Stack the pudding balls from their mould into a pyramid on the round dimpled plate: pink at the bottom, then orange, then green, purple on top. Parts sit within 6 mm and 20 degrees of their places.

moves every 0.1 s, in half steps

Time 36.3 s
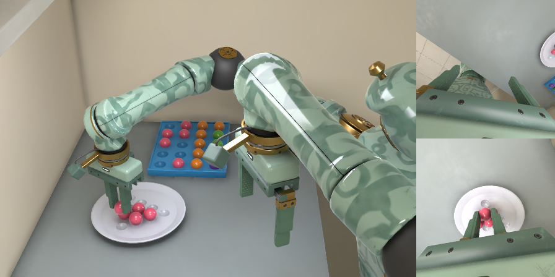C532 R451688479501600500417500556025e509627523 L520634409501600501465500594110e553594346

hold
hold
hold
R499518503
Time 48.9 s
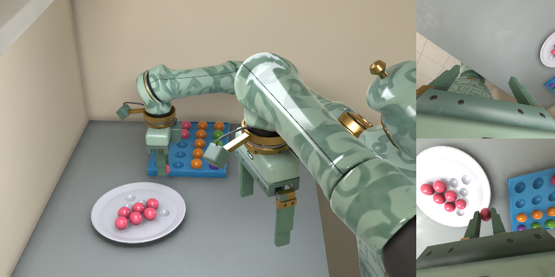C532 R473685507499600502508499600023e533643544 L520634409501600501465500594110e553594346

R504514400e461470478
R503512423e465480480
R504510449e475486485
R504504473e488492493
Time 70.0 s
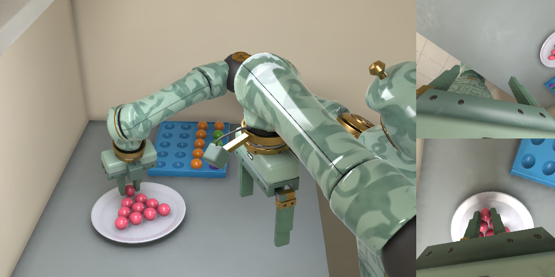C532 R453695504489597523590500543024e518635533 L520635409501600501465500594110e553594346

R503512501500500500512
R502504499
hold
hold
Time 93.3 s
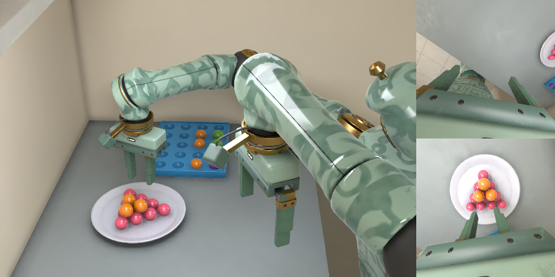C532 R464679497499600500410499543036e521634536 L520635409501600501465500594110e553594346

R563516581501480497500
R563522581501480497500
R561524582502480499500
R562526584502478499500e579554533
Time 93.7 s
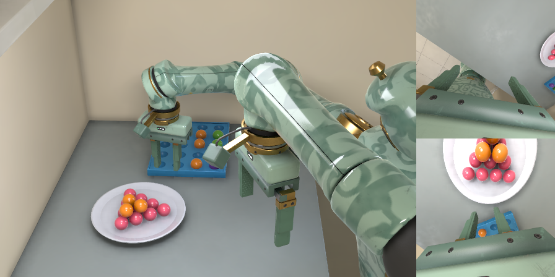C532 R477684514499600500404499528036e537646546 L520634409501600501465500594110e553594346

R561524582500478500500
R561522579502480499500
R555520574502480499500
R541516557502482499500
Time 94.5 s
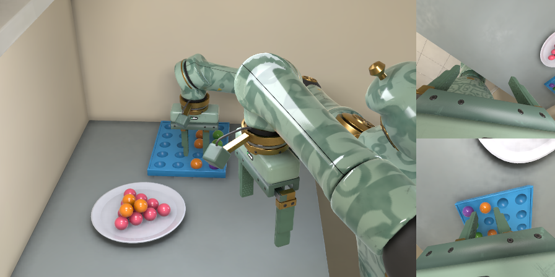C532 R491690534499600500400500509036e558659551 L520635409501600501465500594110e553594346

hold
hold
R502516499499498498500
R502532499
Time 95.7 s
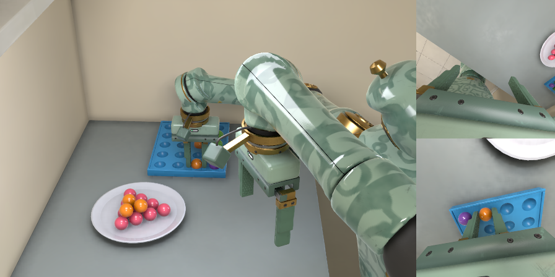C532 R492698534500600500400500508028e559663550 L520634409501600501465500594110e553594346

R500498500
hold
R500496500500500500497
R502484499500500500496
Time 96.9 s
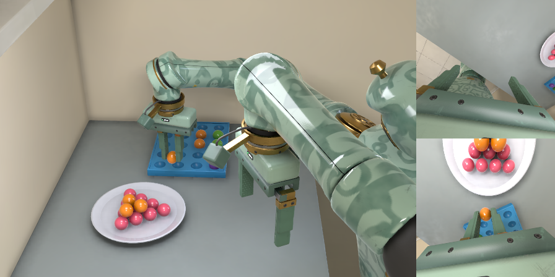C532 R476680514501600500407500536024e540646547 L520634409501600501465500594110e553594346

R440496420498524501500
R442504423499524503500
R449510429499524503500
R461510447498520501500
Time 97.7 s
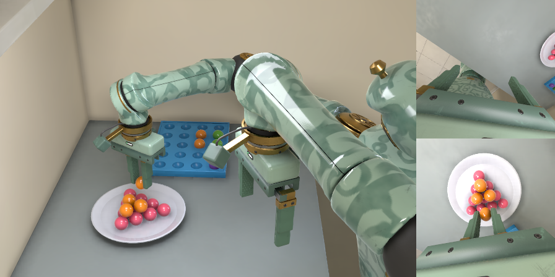C532 R462682494500600499418501557024e520636536 L520634409501600501465500594110e553594346

R501500502
hold
R502502499
R503516501
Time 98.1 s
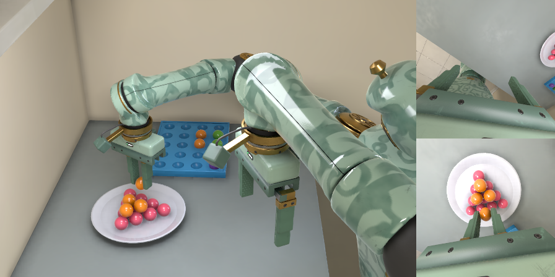C532 R462683494500600500418500557024e520637536 L520634409501600501465500594110e553594346

R501532502
R500538500
R502532499
R503522501
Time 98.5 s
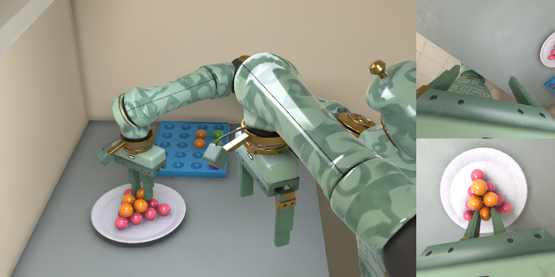C532 R462690494500600500418500557024e521638536 L520635409501600501465500594110e553594346

R501512502500500500512
hold
hold
hold
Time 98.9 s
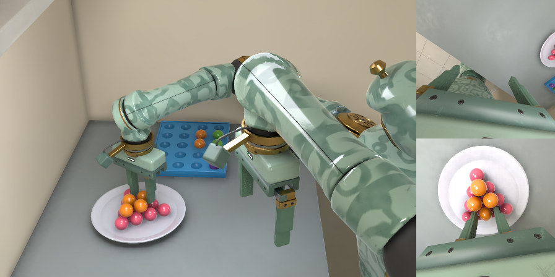C532 R462692495500600500418500557036e521639537 L520634409501600501465500594110e553594346

hold
hold
R502482499
R502462503
R513444523500504500500
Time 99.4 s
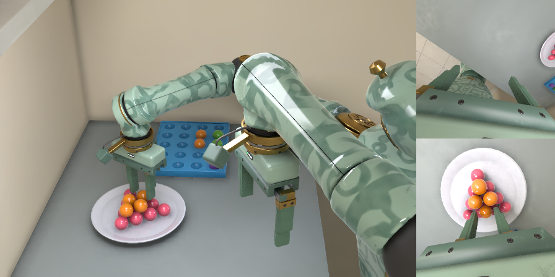C532 R462688495500600500418500557036e521638537 L520635409501600501465500594110e553594346

R524440546500508500500
R537462572500510500500
R547488589500510500500
R551508596499510498500
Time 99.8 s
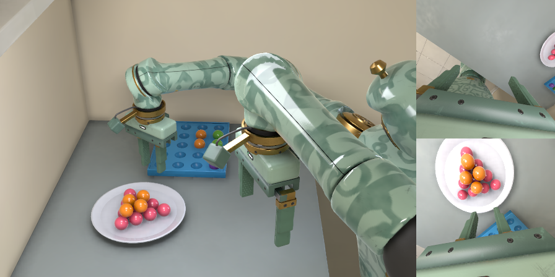C532 R469680509499600500422500562036e531641543 L520634409501600501465500594110e553594346

R552516598501512497500
R551520596502512499500
R550520597502510499500
R551522599502510499500
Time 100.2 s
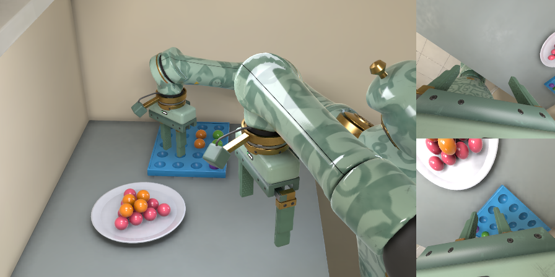C532 R480684530500600499427501568036e546652549 L520634409501600501465500594110e553594346

R551522599502510499500
R550522594502510499500e559524508
R548520588502510499500e551510507
R538516569502510499500e538510503
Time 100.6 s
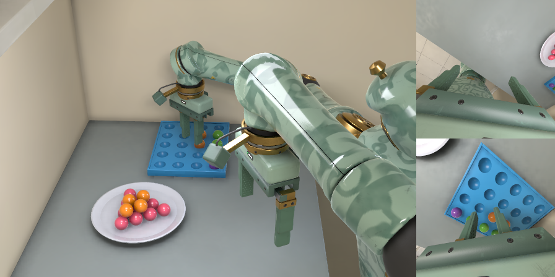C532 R490688550500600499432501574036e558658551 L520635409501600501465500594110e553594346

R524510546501508502500e523508501
R511504524e510504500
R506500508502502499500
hold
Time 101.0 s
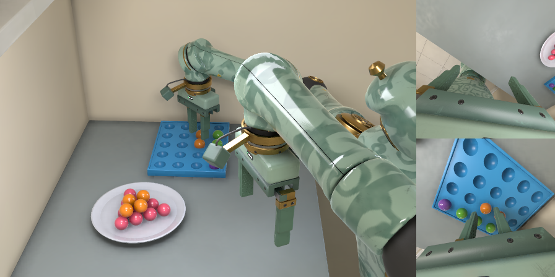C532 R493690557500600500435500576036e561659551 L520634409501600501465500594110e553594346

hold
R500516500
R499530498
R499532498
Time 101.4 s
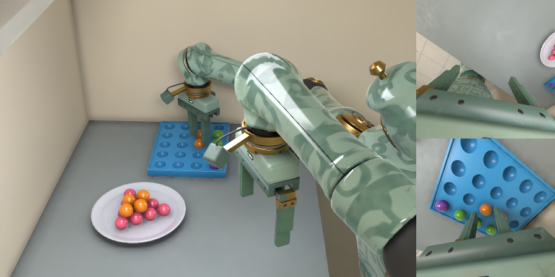C532 R493693557500600500435500576036e562660551 L520635409501600501465500594110e553594346

R500528500500500500497
R500518500
R503510501500500500496
R503504501
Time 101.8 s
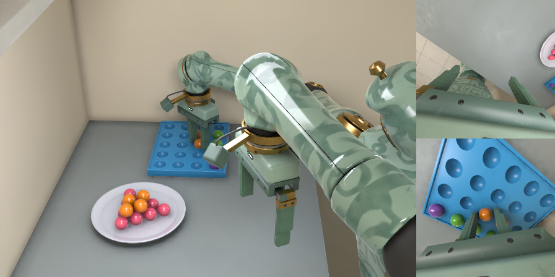C532 R493698557501600500435500576032e562663550 L520634409501600501465500594110e553594346

R500500500500500500497
hold
R500498500501500502497
hold
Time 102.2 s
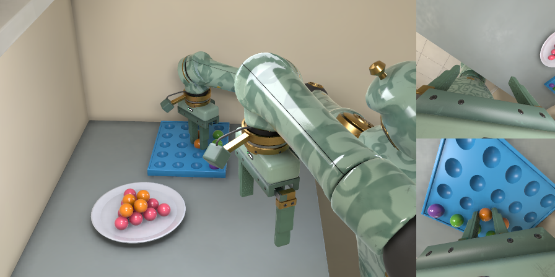C532 R493698557500600500435500576028e562663550 L520634409501600501465500594110e553594346

hold
hold
R502500499500500500497
R502500499500500500496
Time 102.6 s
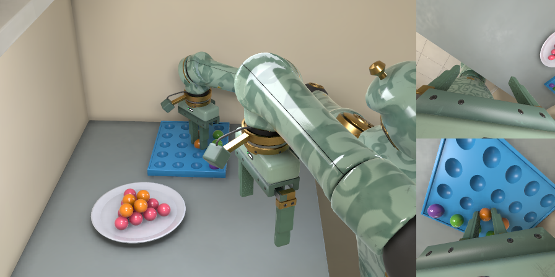C532 R493698557500600500435500576025e562663550 L520634409501600501465500594110e553594346

hold
hold
R500480500
R499460496500502500500
R493440476500514500500
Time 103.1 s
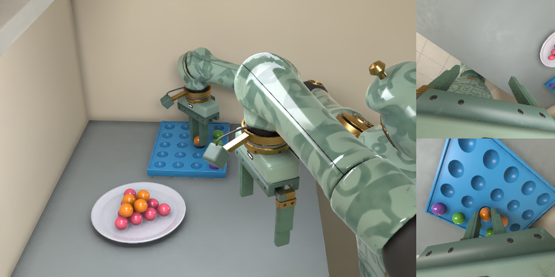C532 R493694556500600500436500577024e562661551 L520634409501600501465500594110e553594346

R484432452500524500500
R472446424500528500500
R466468404497530499500
R463478397497532499500
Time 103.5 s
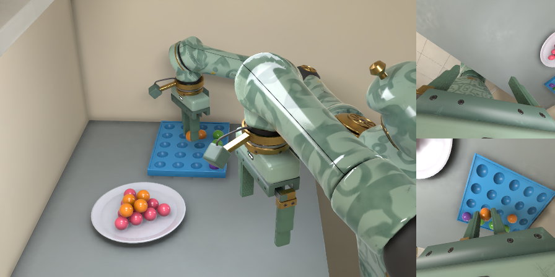C532 R487683541500600500452500588024e555651551 L520634409501600501465500594110e553594346

R463482397500532500500
R463484397500530500500e437482485
R462488395498530501500e432484481
R460492396498530501500e431478477
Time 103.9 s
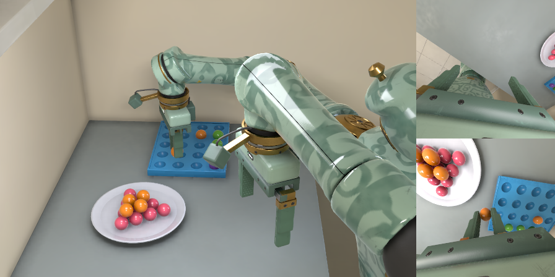C532 R480680521500600500471500596024e541646548 L520635409501600501465500594110e553594346

R463498397498530501500e432474471
R464506398498530501500e431472467
R466512404498530501500e436470464 Le500498500
R472512427498528501500
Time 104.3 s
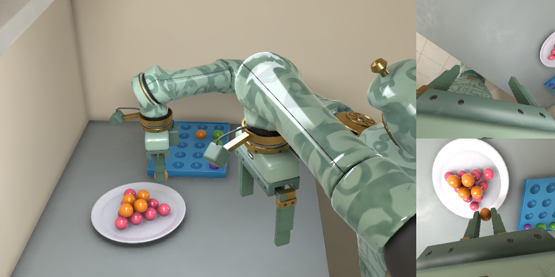C532 R472680499501600500494500600024e526640540 L520634409501600501465500594110e553593346

R483508454499524503500
R491504477498514501500
hold
hold
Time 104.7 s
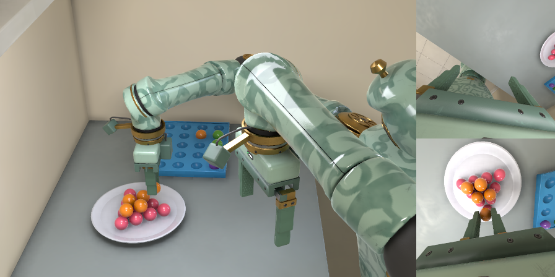C532 R469682490500600500508500600024e522638537 L520634409501600501465500594110e553594346

hold
R502516503501500502500
R502532503
R501536502
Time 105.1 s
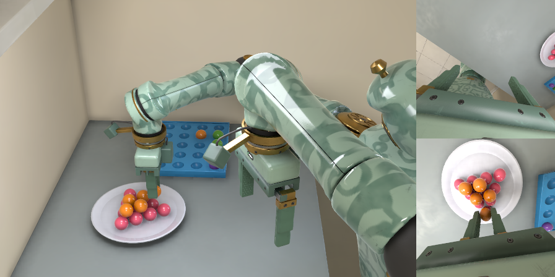C532 R469686490500600500508500600024e523639538 L520634409501600501465500594110e553594346

R501530502
R501520502
R500512500500500500512
hold
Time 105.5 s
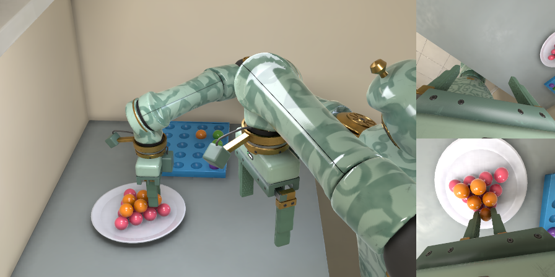C532 R469691490500600500508500600033e523640538 L520634409501600501465500594110e553594346

R502500499
hold
hold
hold
R500480500
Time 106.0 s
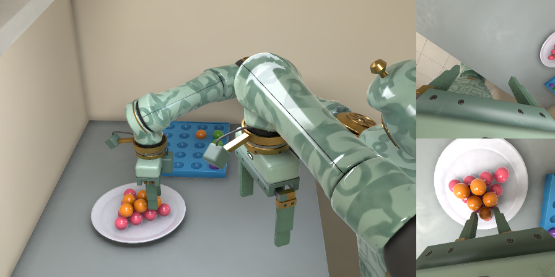C532 R469691490500600500508500600036e523640538 L520634409501600501465500594110e553594346

R502460503
R510444525
R518440551
R527462578
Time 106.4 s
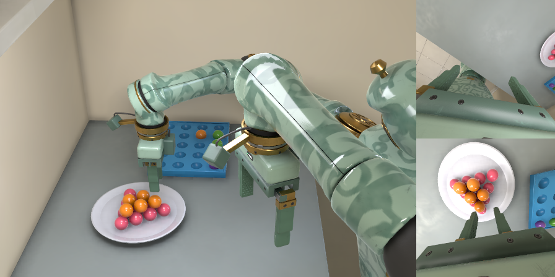C532 R471680496500600500508500600036e526639540 L520634409501600501465500594110e553594346

R532488597
R535506604
R535512604
R536516606
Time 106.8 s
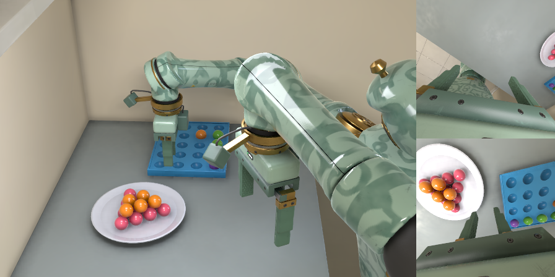C532 R477680517500600499508501600036e540646547 L520635409501600501465500594110e553594346

R536518606
R536518606
R535518604
R535518604
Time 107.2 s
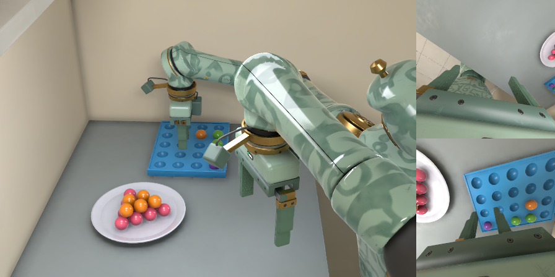C532 R485684540500600499508501600036e552654550 L520634409501600501465500594110e553594346

R537518603e545516506
R537518603e535504505
R533518598e526508502
R526514577
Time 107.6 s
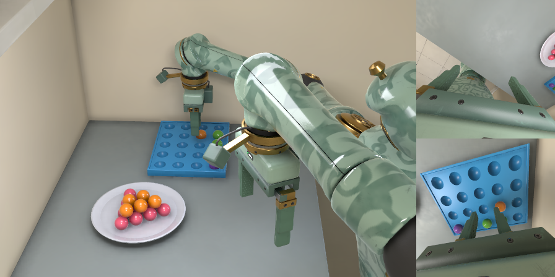C532 R492688561500600499508501600036e559657551 L520634409501600501465500594110e553594346

R518510551
R510504525
hold
hold
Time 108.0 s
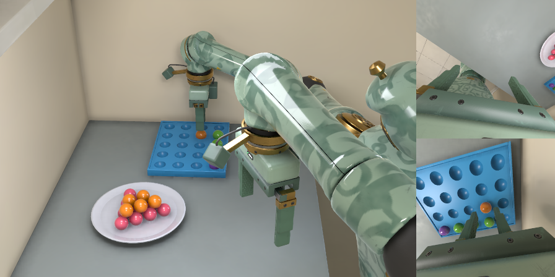C532 R494690568500600500508500600036e560659551 L520634409501600501465500594110e553594346

hold
R501516502500502500500
R499530503
R501534502
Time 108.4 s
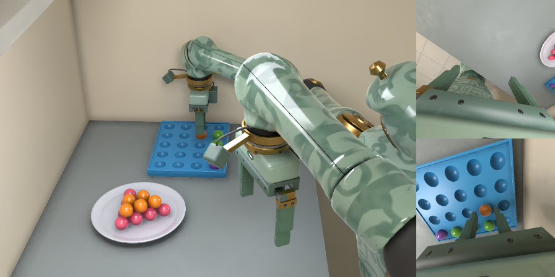C532 R494694569500600500509500600036e561660551 L520634409501600501465500594110e553594346

R500528500500500500497
R500518500500500500496
R503510501
R502504499500500500497
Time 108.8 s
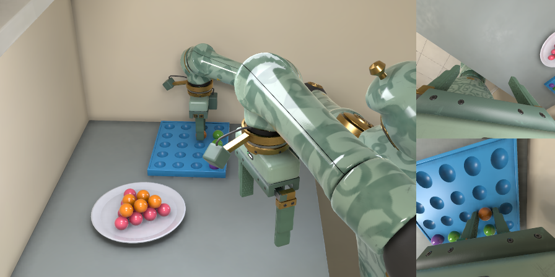C532 R494698569500600500509500600030e561663550 L520634409501600501465500594110e553594346

hold
R501500502500500500497
hold
hold
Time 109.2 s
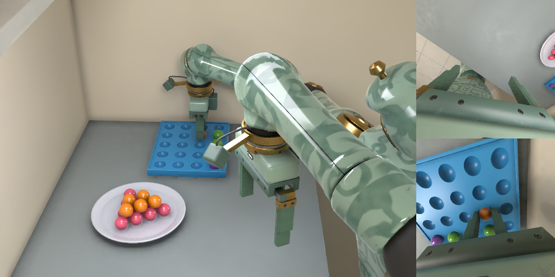C532 R494698569500600500509500600027e561663550 L520634409501600501465500594110e553594346

R502498499500500500497
R502496499
R500482500
R498464497500504500500
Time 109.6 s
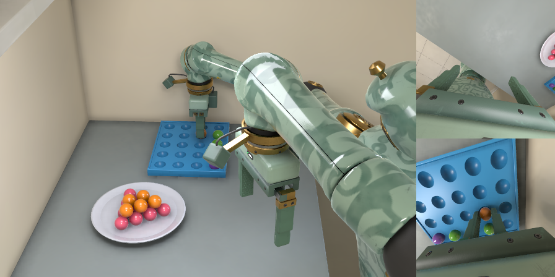C532 R494695569500600500509500600025e561662550 L520634409501600501465500594110e553594346

R491444480500516500500
R479434459501528502500
R463448436500534500500
R452468416500536500500
